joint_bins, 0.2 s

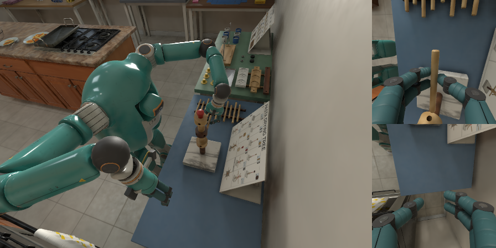R joints 133 108 -102 116 109 -92 33, 367 -401 380, 18 1 -98, 98 0 18, 34, tips 0 -26 146, 12 25 146, -12 25 147. L joints 90 47 -81 97 -77 85 67, 405 102 149, -25 -1 -97, 97 0 -25, 6, tips 0 12 145, 12 -11 145, -12 -11 145. Torso joints 478. Base. Camera 549 -512 902, -27 58 -77, 95 31 -10

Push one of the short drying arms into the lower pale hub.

128 128 128 128 128 128 128 67 128 128 128 128 128 128 128 128 128 128 123 128 127 129 128 131 0 128 128 128 128 128 128 128 128 128 128 128 128 128
